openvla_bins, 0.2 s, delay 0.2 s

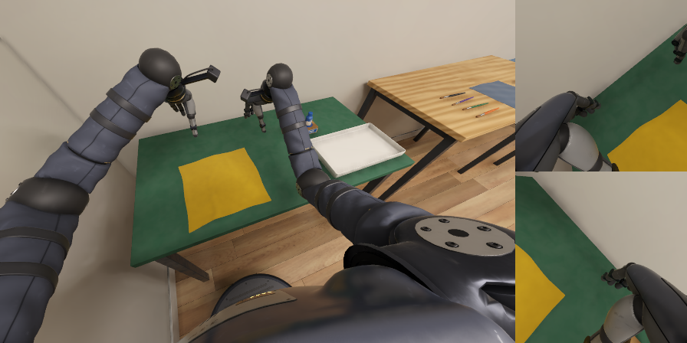R -11 -195 674, 1 62 78, -58 -64 51, 96, tips 15 -12 123, 21 104 125, 4 106 126, -13 106 122, -28 104 102. L -208 -160 556, 0 62 79, 31 75 -59, 96, tips 15 12 123, 21 -106 124, 4 -106 125, -13 -107 122, -28 -104 102. Base. Head -20 52. Camera 571, 0 -62 -79

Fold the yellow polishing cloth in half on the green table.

123 133 134 128 127 127 201 128 138 128 128 120 128 128 120 128 128 121 128 128 122 131 121 137 139 128 128 128 216 128 121 129 128 136 129 128 136 128 128 136 128 128 134 131 128 128 128 128 128
